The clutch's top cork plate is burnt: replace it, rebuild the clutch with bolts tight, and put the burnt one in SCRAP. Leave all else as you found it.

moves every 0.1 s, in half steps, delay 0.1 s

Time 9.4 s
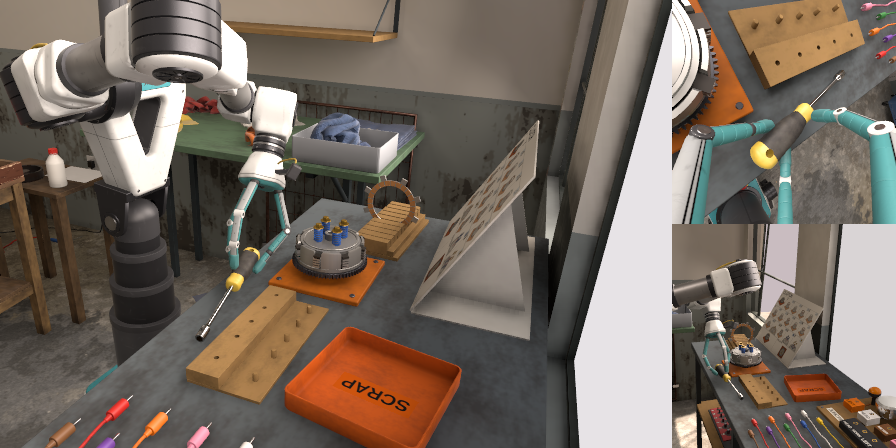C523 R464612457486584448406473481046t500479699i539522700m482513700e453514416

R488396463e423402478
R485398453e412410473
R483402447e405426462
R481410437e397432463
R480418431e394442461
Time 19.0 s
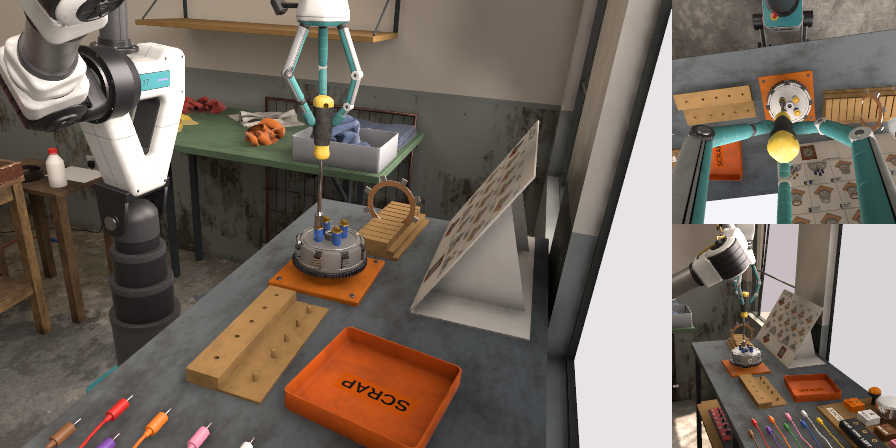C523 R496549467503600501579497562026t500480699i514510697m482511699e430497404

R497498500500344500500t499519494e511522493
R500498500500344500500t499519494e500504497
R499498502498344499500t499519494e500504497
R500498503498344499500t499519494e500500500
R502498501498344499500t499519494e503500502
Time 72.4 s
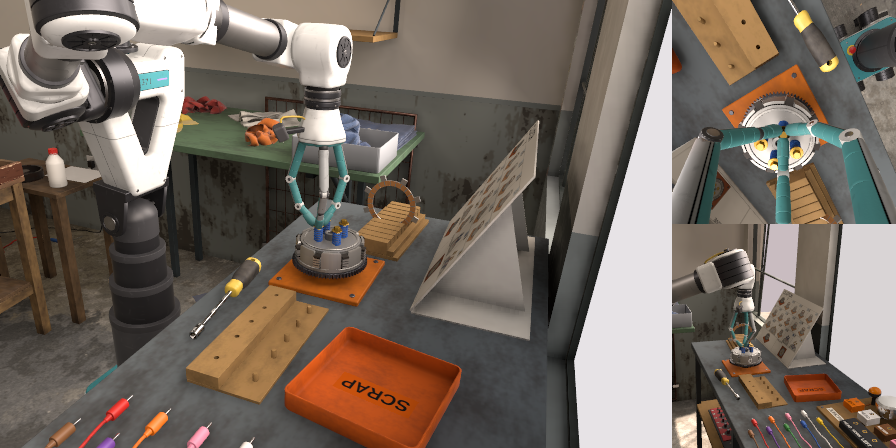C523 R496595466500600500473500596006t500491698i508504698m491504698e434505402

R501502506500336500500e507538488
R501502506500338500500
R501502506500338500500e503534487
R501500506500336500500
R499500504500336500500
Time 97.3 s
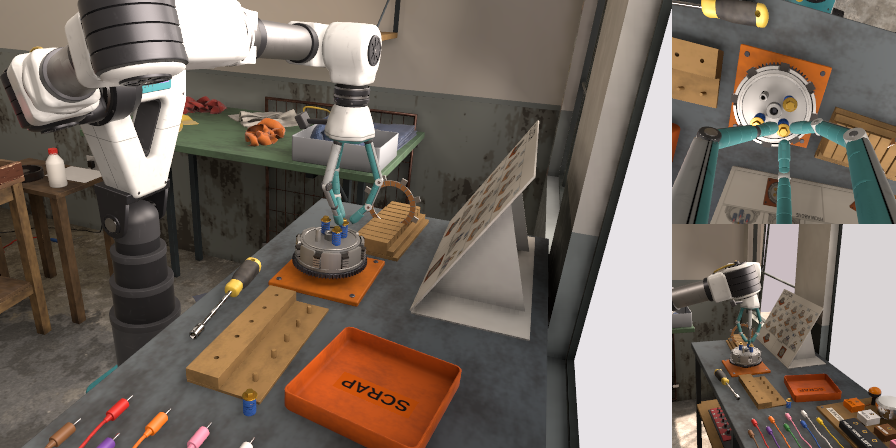C523 R508594472500600500569500573017t500485700i513508699m487508699e444514406

R500500503500662500500e494468511
R499500502500664500500
R500498503500664500500e490460513
R498496503498662499500
R499498502500662500500e489456517
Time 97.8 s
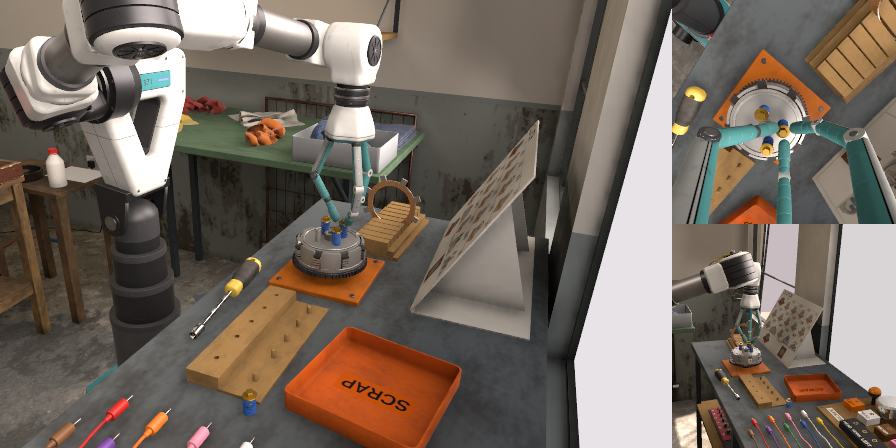C523 R508595472500600500595500469017t500485700i513508699m487508699e443507408

R499498502500662500500
R499498502500662500500
R499502504498662499500e494460524
R498506503498654499500
R499506504498612499500
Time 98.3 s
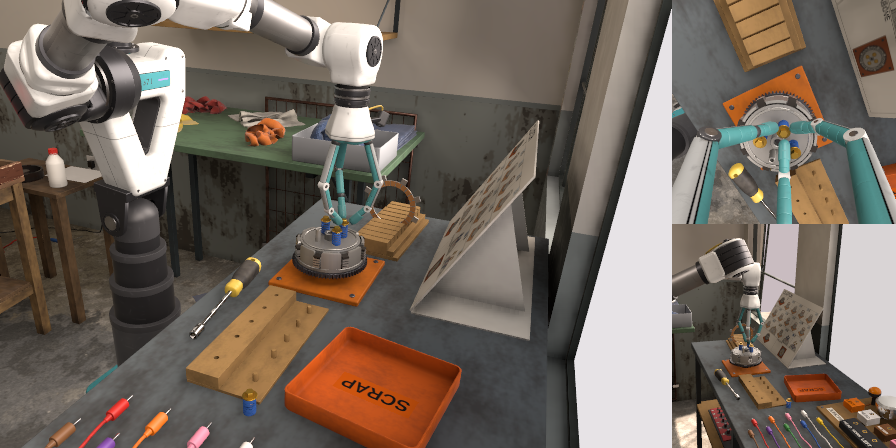C523 R508595471500600500514500401017t500485700i513508699m487508699e441499413

R498504503500564500500
hold
Rm500499500
hold
R500498503
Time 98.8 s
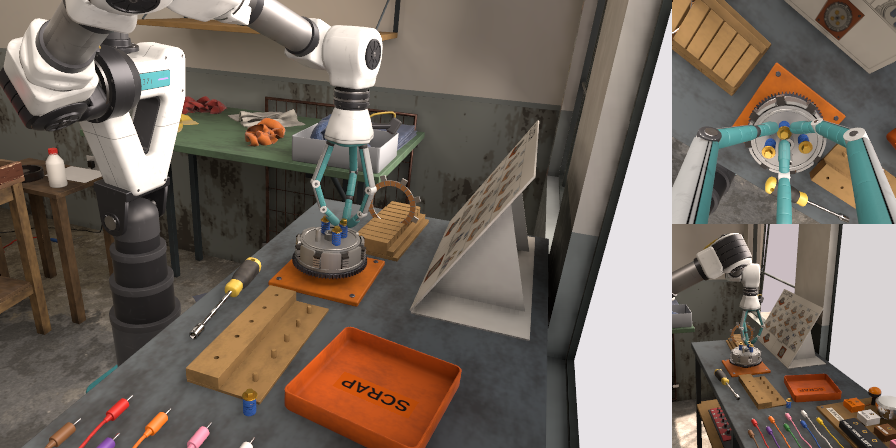C523 R507596472500600500475500403017t500485700i513508699m487508700e441495415

Rt500506500i496498500
hold
Rt500501499i501500500
Rt500505497i495496497m508496497
Rt500508497i491494496m511494496
Rt500507498i492495497m509495497
R499500502500474500500t500505498e500504497
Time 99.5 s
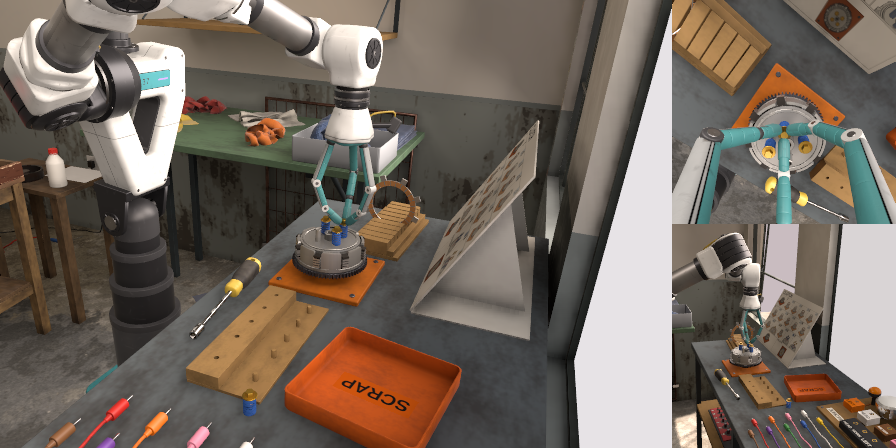C523 R507595472500600500476500403008t500491698i509505698m490506698e441495415

R499500502500426500500t500506498i493496498m508496497
R499500502500380500500t500507498i492495497m509495497
R499500502500352500500t500508497i491494496m511495496e509550472
R499500502500340500500t500509497i490493496m513494495
R499500502500336500500t500510496i488493495m514493494e507546475
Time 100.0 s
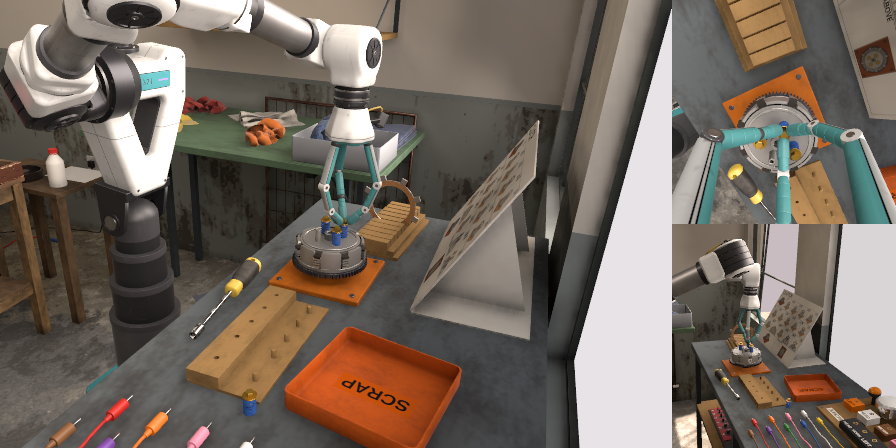C523 R507595472500600500536500407007t500491698i508505698m490505698e442499412

R500500500500336500500t500511496i487492494m515492494
R500500500500336500500e507544481
R502500501500338500500
R502500501500338500500e507540485
R502500501500338500500
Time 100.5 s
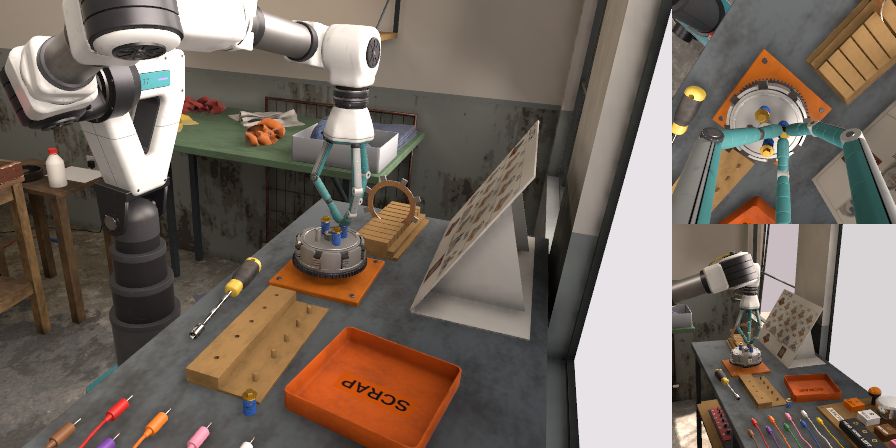C523 R507595472500600500600500492007t500491698i508504698m490504698e443508408

R502500501500336500500e505538486
R502500501500336500500
R502500501500336500500e507536491
R503500502500336500500
R503500502500336500500e506532492
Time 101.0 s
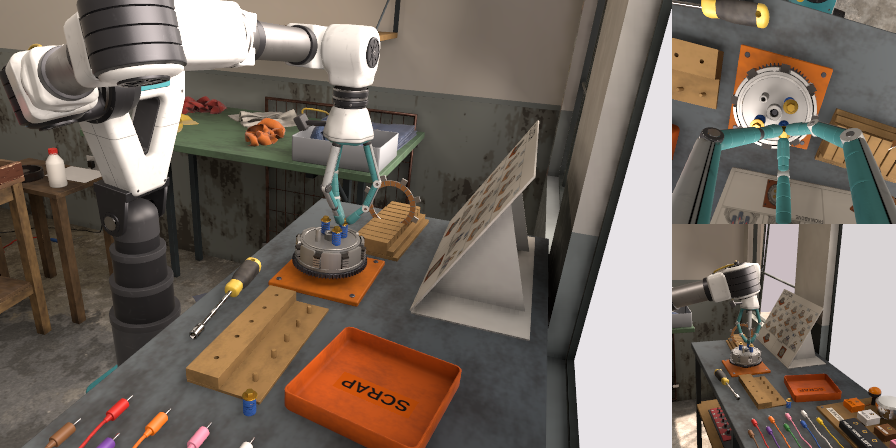C523 R507595472500600500550500586007t500491698i509504698m490505698e444515406

R503500502500338500500
R503500502500338500500
R502500504500338500500e505532494
R502500504500336500500
R502500504500336500500e505528496
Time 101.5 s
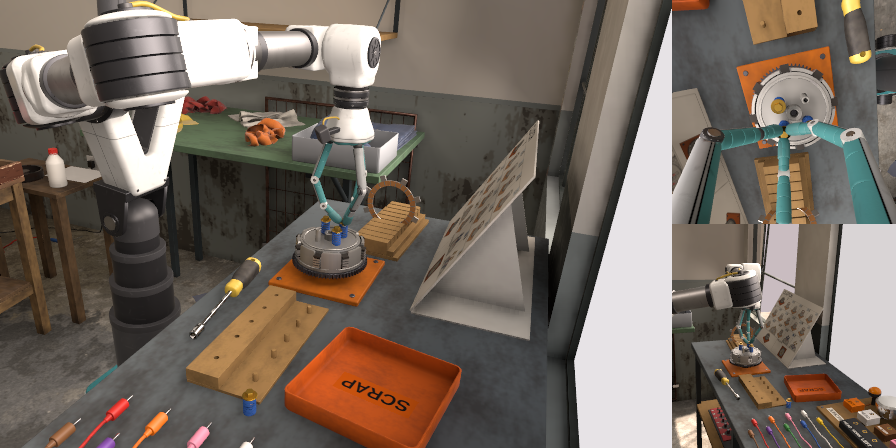C523 R507595471500600500444500583007t500491698i509504698m491505698e445521404

R502500504500336500500
R501500506500336500500e502526494
R501500506500336500500
R501500506500336500500e502522497
R499500504500338500500
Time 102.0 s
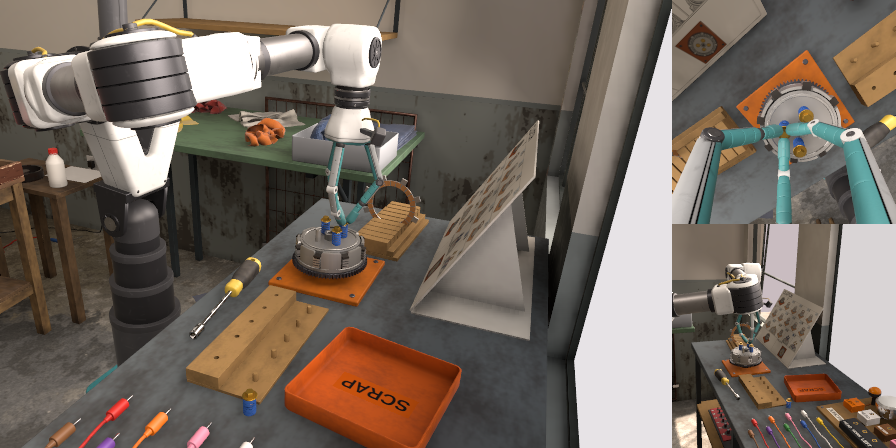C523 R507595471500600500401500486007t500492698i509505698m491505698e446526404

R499500504500364500500
R499500504500412500500
hold
hold
R499500504501496498500
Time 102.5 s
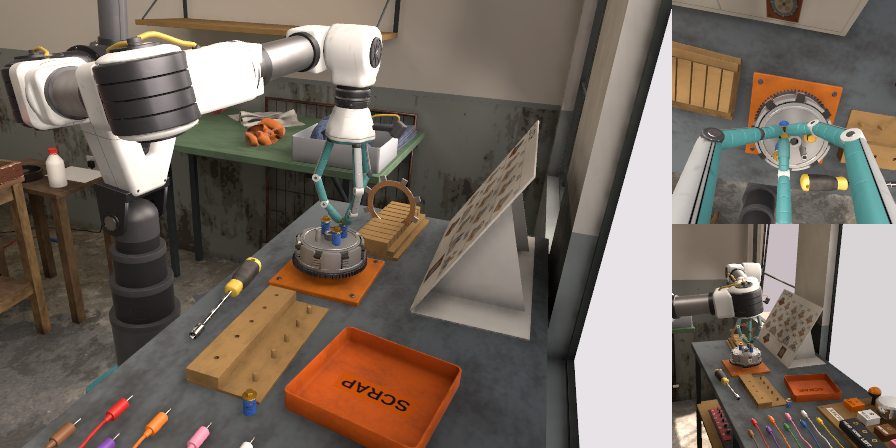C523 R508595471499600500435499424007t500492698i509505698m490505698e447530404

hold
hold
R500498503m514492494
R500496503500508500500t500506498i490495497m510494496
R500494503500550500500t500499500i498499500m503498499e496486499
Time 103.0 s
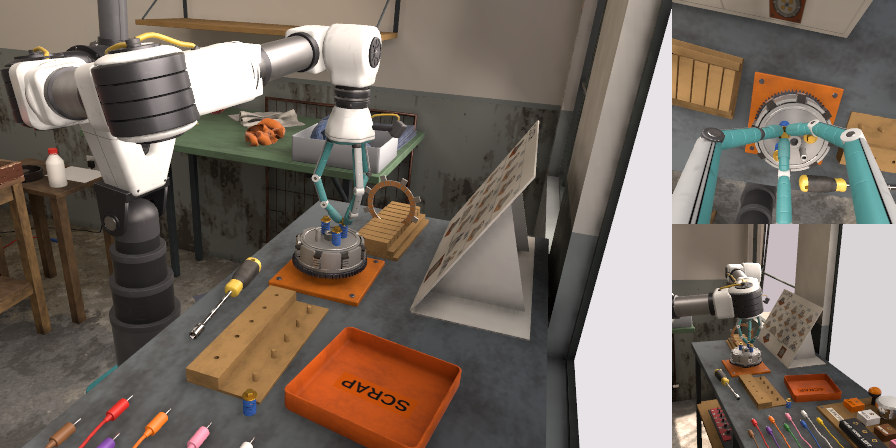C523 R508595471500600500436500423007t500492698i509505698m490506698e447530404

R498492503498598499500t500494502i503502502m498501501
R498490503498638499500t500494502i504503502m497501501
R498494503498656499500t500495501i504503501m497501501e494476501
R499496502500660500500t500499500i502501500
R500498503500662500500e491472498
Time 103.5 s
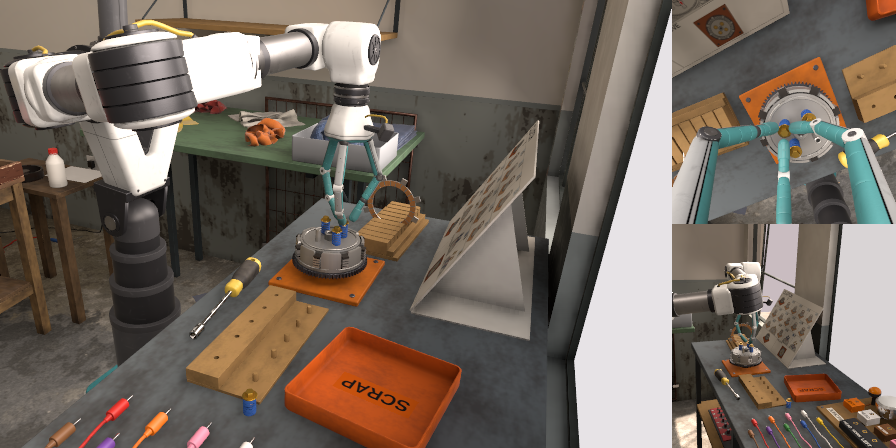C523 R507594471500600500401500487017t500485700i513507700m487507700e446526404

R499498504500662500500
R499498502500662500500
R500496503500662500500e494472501
R499496502500662500500
R498496503500662500500
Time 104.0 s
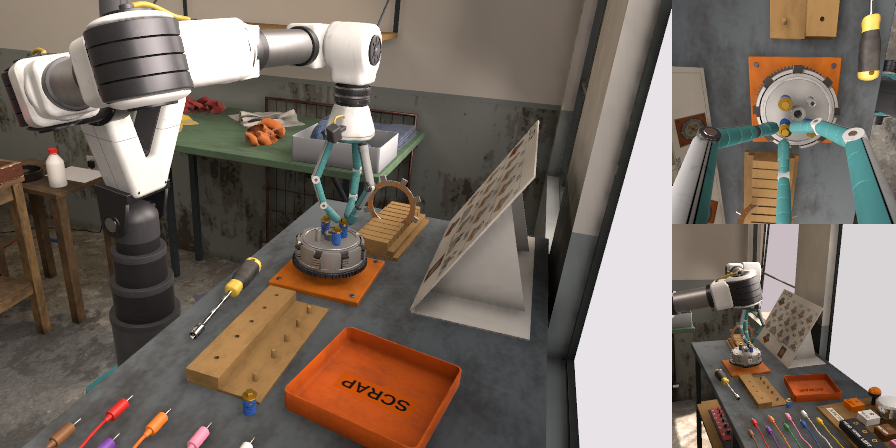C523 R508594471500600500445500583017t500486699i513507700m487507700e445521404

R499500504500662500500e494472505
R500500503500662500500
R500498503500662500500e494468508
R498496503500662500500
R498498503500662500500e494466511
